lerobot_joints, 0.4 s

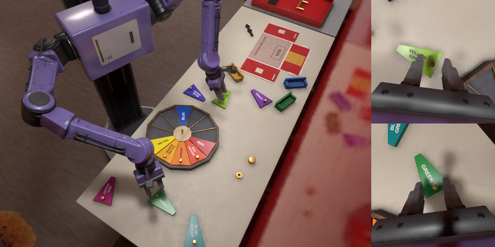R joints 100 31 60 79 62 64 48, 666 -196 74, 43 -8 -90, -17 -99 0, 38. L joints 146 22 4 127 70 34 109, 460 315 76, 33 23 -92, 57 -82 0, 38. Torso joints 713. Base. Camera 979 -298 1029, -43 33 -84, 60 80 0
{"right_j1.pos": 100.5, "right_j2.pos": 31.0, "right_j3.pos": 59.9, "right_j4.pos": 79.4, "right_j5.pos": 61.8, "right_j6.pos": 64.1, "right_j7.pos": 48.0, "right_grip.pos": 41, "left_j1.pos": 146.4, "left_j2.pos": 22.1, "left_j3.pos": 3.9, "left_j4.pos": 127.4, "left_j5.pos": 70.0, "left_j6.pos": 34.2, "left_j7.pos": 109.4, "left_grip.pos": 41, "t1.pos": 712.9, "forward.pos": 0.0, "left.pos": 0.0, "turn_left.pos": 0.0}

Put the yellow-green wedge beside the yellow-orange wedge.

{"right_j1.pos": 100.5, "right_j2.pos": 30.9, "right_j3.pos": 59.9, "right_j4.pos": 79.3, "right_j5.pos": 61.8, "right_j6.pos": 64.1, "right_j7.pos": 48.0, "right_grip.pos": 41, "left_j1.pos": 141.1, "left_j2.pos": 22.4, "left_j3.pos": 4.9, "left_j4.pos": 126.1, "left_j5.pos": 62.5, "left_j6.pos": 34.8, "left_j7.pos": 116.3, "left_grip.pos": 41, "t1.pos": 712.8, "forward.pos": 0.0, "left.pos": 0.0, "turn_left.pos": 0.0}
